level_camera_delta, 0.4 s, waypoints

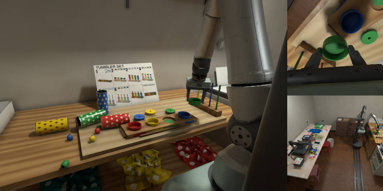R 277 293 793, 5 97 26, -98 0 19, 64. Base. Camera 419, 0 33 95, 100 -1 0

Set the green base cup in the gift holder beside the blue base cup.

R499500500500500500497 B500592500
